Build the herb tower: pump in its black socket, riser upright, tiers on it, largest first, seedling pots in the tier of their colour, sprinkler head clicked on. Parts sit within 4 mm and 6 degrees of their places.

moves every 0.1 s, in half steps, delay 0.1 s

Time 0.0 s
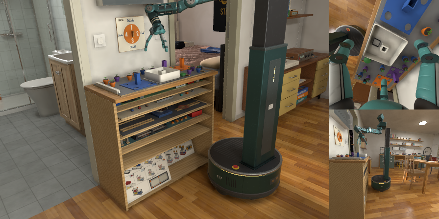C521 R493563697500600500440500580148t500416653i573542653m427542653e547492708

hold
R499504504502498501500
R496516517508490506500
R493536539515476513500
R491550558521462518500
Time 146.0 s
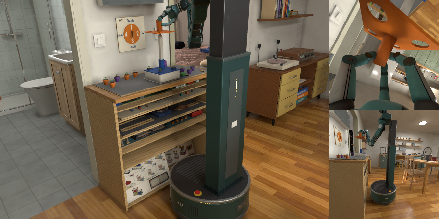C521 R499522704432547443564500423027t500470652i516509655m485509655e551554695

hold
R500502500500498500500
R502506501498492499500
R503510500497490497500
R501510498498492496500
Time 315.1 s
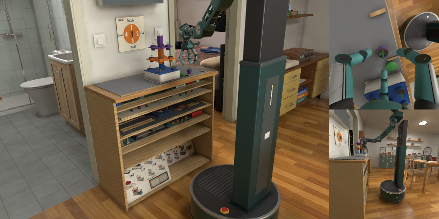C521 R546596733509599492484494401067t500458652i537521653m464521653e563533659

R499542499t500505500i495497500m505497500
R500536500t500505500i495497500m505497500
R500528500t500505500i495497500m505497500
R499518501t500505500i495497500m505497500
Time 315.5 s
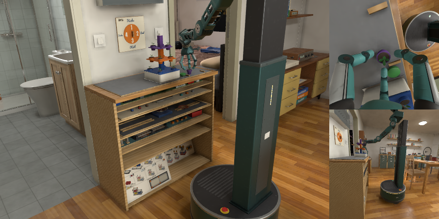C521 R545606733509599492484494401052t500466652i530517653m471517653e562530661

R500512500t500505500i495497500m505497500
Rt500505500i495497500m505497500
Rt500505500i495497500m505497500
R500500500t500505500i495497500m505497500
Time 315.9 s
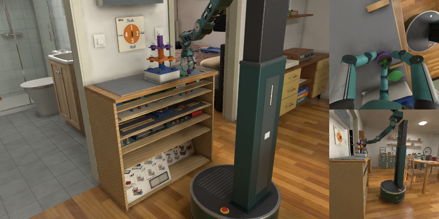C521 R545608733509599492484494401040t500471652i525514653m476514653e562530662

Rt500505500i495497500m505497500
Rt500502499i496498498m503498498
Rt500505498i492495496m508496496
Rt500508496i488493494m512493494
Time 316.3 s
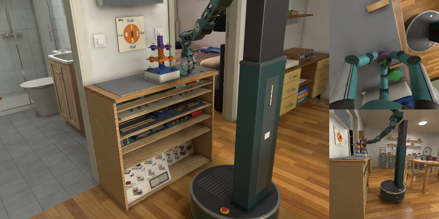C521 R545608733509599492484494401034t500474652i522513653m478513653e562530662

hold
R500498500
R500488500m511494495
R500476500
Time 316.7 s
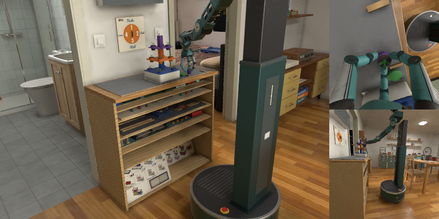C521 R545607733509599492484494401033t500474652i521512653m479512652e562530662

R499464499499504501500
R496456499497512503500
R487448499496526507500
R480446498494542510500
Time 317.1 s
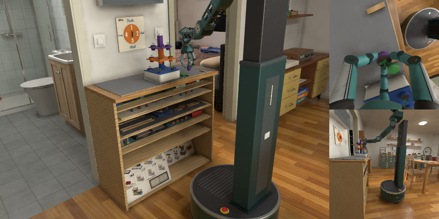C521 R544599732506599490476492403033t500474652i521512653m479512652e562531661

R473446500491554513500
R470448500492562515500
R468450503494566513500
R466454505495566512500
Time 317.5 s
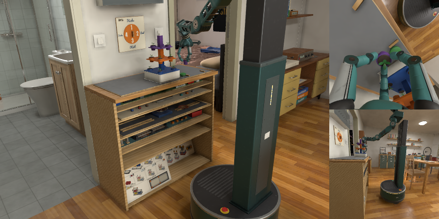C521 R538588733491599486439483422033t500474652i521512653m479512652e559523666

R465456506497566513500
R466458505497566513500
R468460506495566512500
R466460508495566512500
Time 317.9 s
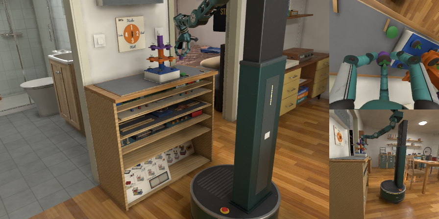C521 R531580734478597491415476454033t500474652i521512653m479512652e557517670

R465460506495566512500
R463460505497566513500
R462462504497566513500
R462462504495566512500
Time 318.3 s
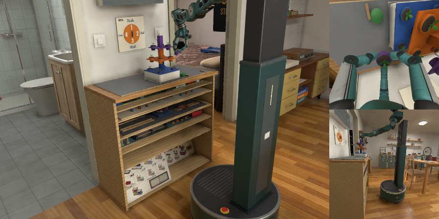C521 R523571735466594503406466504033t500474652i521512653m479512652e553506675

R462460504494564513500
R460462502494564513500
R459464504495564512500
R459460504494562510500
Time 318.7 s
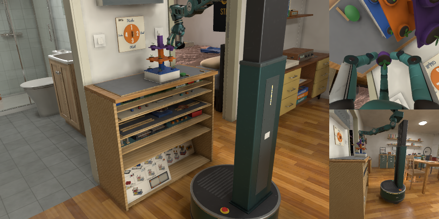C521 R514563737463591516421460546033t500474652i521512653m479512652e551499676

R458460503494562510500
R459462501494562510500
R459462498494562510500
R460462497493562507500
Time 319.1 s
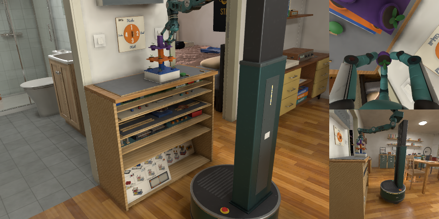C521 R506555737466590528451458577033t500474652i521512653m479512652e548495677

R460462494492562506500
R461462490492562506500
R461464484492560506500
R462464480490558505500
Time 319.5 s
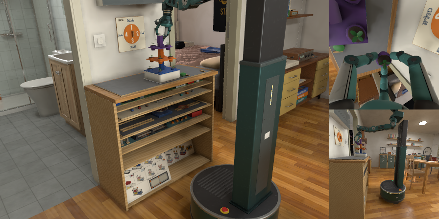C521 R498547735477591535491462592033t500474652i521512652m479512652e544493675

R462464474492558503500
R463464470492558503500
R465468461493558505500
R466468457495558503500
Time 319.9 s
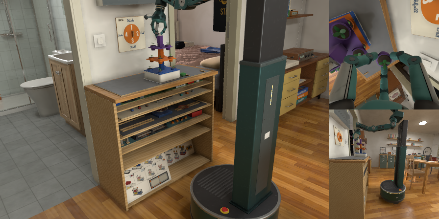C521 R490540729489592537530467590033t500474652i521512652m479512652e539495671

R471472448495556503500
R474472442496556504500
R482476436496556507500
R487478430496558510500
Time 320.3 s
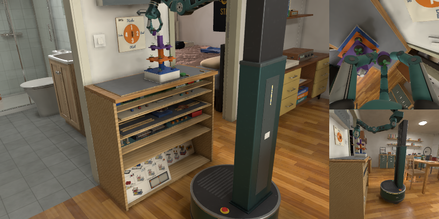C521 R485534717501593536564471572033t500474652i521512652m479512652e535504664

R496484427495560512500
R503488428494560513500
R510494431491560513500
R516500437490562515500
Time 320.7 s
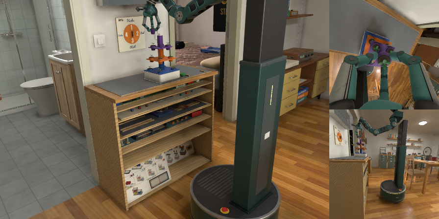C521 R485532704506595532587479544033t500474652i521512652m479512652e534512658

R522508448488564513500
R526514459487566512500
R528524474485566511500
R530534487485564508500
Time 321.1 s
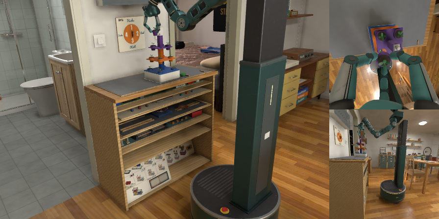C521 R490535693509598518600492496033t500474652i521512652m479512652e537524650

R528544498486554507500i489493495m510493496
R522552506490542505500
R513552506496526502500
R507546504
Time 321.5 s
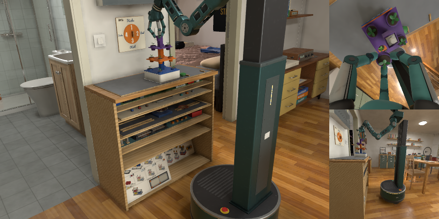C521 R495545693509599508594494466033t500474652i521512652m479512652e541530648

R503528500500502500500
hold
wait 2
Ri489493495m510493495
Ri489493495m510493495
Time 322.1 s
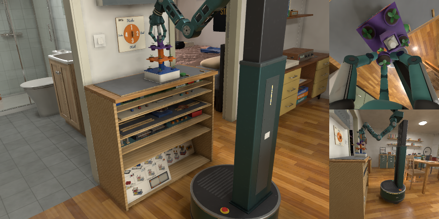C521 R495548693510599507593494465033t500474652i521512652m479512652e543532647

Ri489493495m510493495
Ri489493495m510493496
R500502500i489493495m510493496
R500512500499500501500i489493495m510493496
R500522500i490493495m510493495
R503528500499498501500i490493495m510493495
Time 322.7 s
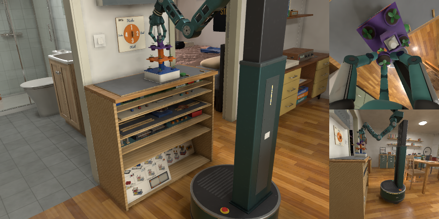C521 R495550693509599507594494465033t500474652i521512652m479512652e544533646

R500528500499498501500i490493495m510493495
R500526500i490493495m510493495
R500522500t500508497i490493495m510493495
R500516500i490493495m510493495
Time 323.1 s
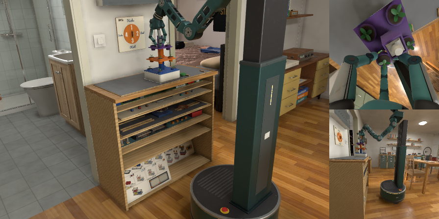C521 R495555693508599506594494466033t500474652i521512652m479512652e545535645

R500510500i490493495m509493495
Ri490493496m509493496
Ri490493496m509493496
Ri490493496m510492496
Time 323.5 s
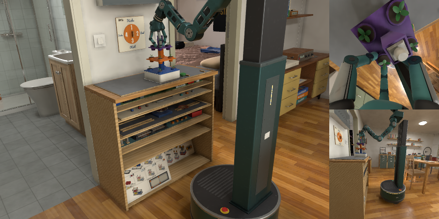C521 R495557693508599506594494466033t500474652i521512652m479512652e546535644

Ri490492495m510492496
R500500500t500506498i492494497m507494497
Rt500502499i497498499m502498499
Rt500499500i501500500m499500500
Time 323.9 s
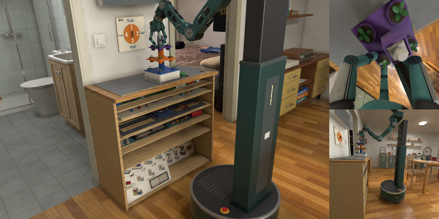C521 R495557693508599506594494466034t500474652i522512652m479512652e546535644

Rt500499500i501501500m499501500
Rt500498500i502501500m499501500
Rt500498500i502501500m498501500
Rt500496500i504502500m496502500
